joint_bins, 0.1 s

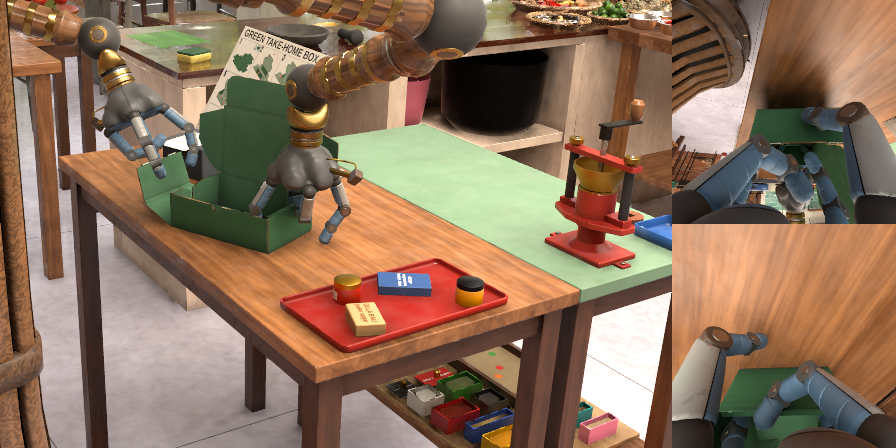R joints 26 79 -118 100 73 -64 -65, 588 -26 19, 0 3 -100, -82 57 2, 84, tips 0 -44 179, -28 1 112, -2 60 178, -56 4 178. L joints 84 74 -118 120 86 -51 -94, 500 274 85, 9 -53 -85, 59 71 -38, 87, tips 0 48 180, -26 0 114, 0 -59 179, -59 0 179. Torso joints 415. Base. Camera -630 -1225 724, 69 63 -37, 69 -73 4

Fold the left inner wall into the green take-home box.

128 128 128 128 128 128 128 111 128 128 128 129 127 128 129 128 128 126 126 128 130 123 131 129 137 129 121 101 128 126 127 128 128 128 128 128 128 128 128 128 128 128 128 128
